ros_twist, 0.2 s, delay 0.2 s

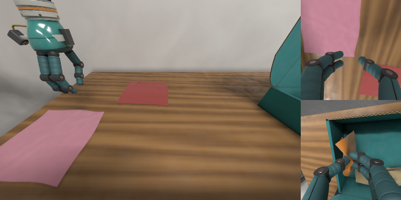R 351 -693 915, 1 -22 -97, 1 97 -22, 0, tips 0 -10 146, 12 4 146, -12 5 147. L 462 222 924, 0 0 -100, 100 0 0, 33, tips 0 25 145, 12 -24 146, -12 -24 146. Base. Head 0 35. Camera 196 0 1054, 82 0 -57, 0 -100 0

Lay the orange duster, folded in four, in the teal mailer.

right_twist: {linear: {x: 0.000, y: 0.060, z: -0.046}, angular: {x: -0.03, y: -0.01, z: 0.00}}
right_gripper: {position: 0.000}
right_thumb: {thumb_x: 0.000, thumb_y: 0.000, thumb_z: 0.000}
right_index: {index_x: 0.000, index_y: 0.000, index_z: 0.000}
right_middle: {middle_x: 0.000, middle_y: 0.000, middle_z: 0.000}
left_twist: {linear: {x: 0.000, y: 0.000, z: 0.000}, angular: {x: 0.00, y: 0.00, z: 0.00}}
left_gripper: {position: 0.033}
left_thumb: {thumb_x: 0.000, thumb_y: 0.000, thumb_z: 0.000}
left_index: {index_x: 0.000, index_y: 0.000, index_z: 0.000}
left_middle: {middle_x: 0.000, middle_y: 0.000, middle_z: 0.000}
cmd_vel: {linear: {x: 0.000, y: 0.000}, angular: {z: 0.00}}
head: {pan: 0.00, tilt: 0.00}
